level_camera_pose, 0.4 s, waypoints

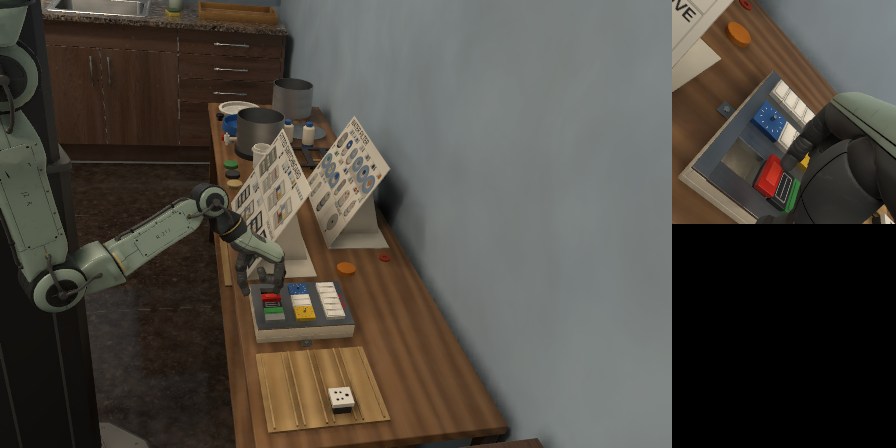R -79 842 1142, 4 99 -15, 97 0 25, 33, tips 20 20 149, 20 92 150, 8 52 89, -13 48 79. Base. Camera 927, 6 49 87, 99 -12 0
R480711536504599485597500525033t500500500i500500500m500500500r500500500 B500500500

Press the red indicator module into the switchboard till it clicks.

R478712534500600500597500525033t500501500i499499500
